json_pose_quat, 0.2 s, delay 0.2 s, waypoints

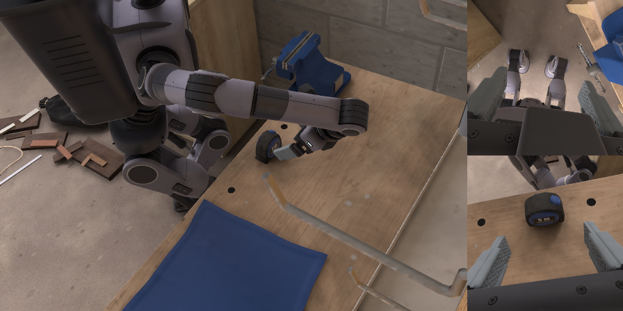R 336 -475 96, -49 51 -71, 71 70 1, 94. L 404 -3 204, 0 0 -100, 0 -100 0, 94. Camera 195 -1254 974, 0 66 -75, 98 -16 -14
{"right": {"position": [0.336, -0.475, 0.096], "rotation": [0.350, -0.356, -0.853, -0.153], "gripper": 0.094}, "left": {"position": [0.404, -0.003, 0.204], "rotation": [0.000, 1.000, 0.000, 0.000], "gripper": 0.094}}

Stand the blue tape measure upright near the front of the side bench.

{"done": true}
